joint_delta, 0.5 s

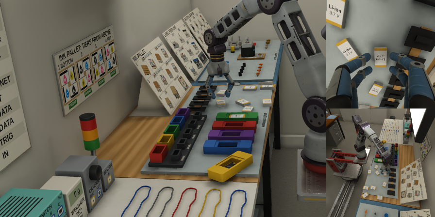R joints 39 24 99 0 58 -54, 739 -344 863, -1 0 -100, 97 26 -1, 42, tips 18 -29 146, 18 29 147, -18 29 146, -18 -29 147. Torso joints 229. Base. Camera 406 1586 1506, 28 -90 -33, -96 -26 -11

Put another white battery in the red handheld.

R502503504506490495499t500501500i500500500m500500500r500500500
